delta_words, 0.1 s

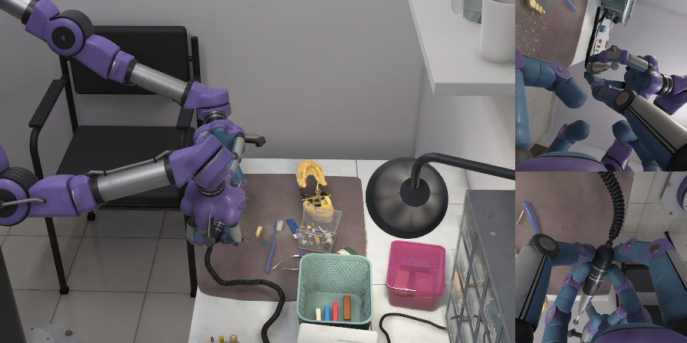R -111 1100 1347, 1 94 34, -69 -24 69, 23, tips 0 -23 175, 25 7 177, 2 20 175, -17 -14 173. L -96 1058 1484, 14 22 -97, 87 -50 1, 11, tips 0 -4 176, 34 0 132, 0 -34 132, -34 0 132. Camera 1186, -1 57 82, 100 2 0

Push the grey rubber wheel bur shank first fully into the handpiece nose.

R right 4 up 4 away 3 tipnear 1 ccw 2 close 15t500523485i462492474m499467475r530514478 L right 0 tipaway 0 open 3t500503502i500500500m500500500r500500501
